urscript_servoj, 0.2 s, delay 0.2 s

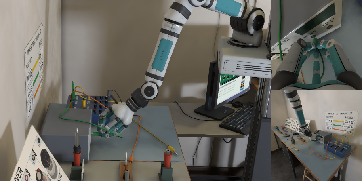R joints -44 61 99 -139 30 -18, 596 400 58, 69 21 -69, -66 -20 -72, 12, tips 0 -12 144, 11 -3 143, 9 12 146, -10 11 146, -11 -4 143. Torso joints 838. Camera 244 1944 853, 13 -92 -36, -99 -16 5
servoj([-0.7624, 1.0699, 1.7283, -2.4243, 0.5190, -0.3145])
rq_move(236)
set_thumb([0.000, -0.012, 0.144])
set_index([0.011, -0.003, 0.143])
set_middle([0.009, 0.012, 0.146])
set_ring([-0.010, 0.011, 0.146])
set_little([-0.011, -0.004, 0.143])
set_torso([0.838])

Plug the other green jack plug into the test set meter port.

servoj([-0.7480, 1.0847, 1.6832, -2.4153, 0.5042, -0.3401])
rq_move(255)
set_thumb([0.000, -0.011, 0.144])
set_index([0.010, -0.003, 0.143])
set_middle([0.005, 0.007, 0.143])
set_ring([-0.004, 0.006, 0.143])
set_little([-0.010, -0.004, 0.143])
